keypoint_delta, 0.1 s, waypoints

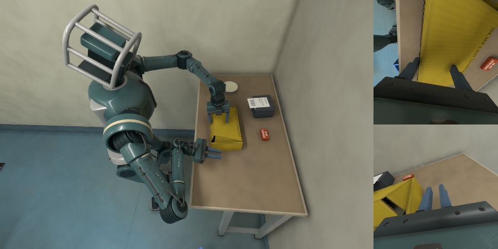R 95 876 476, 95 28 -10, -13 6 -99, 18. L 110 847 661, 7 99 -15, 100 -7 -1, 76. Base. Camera 965, -6 79 61, 100 7 0

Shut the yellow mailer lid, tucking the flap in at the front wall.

R538484497483542475472543477 L485519502493501500502499500 B500500500
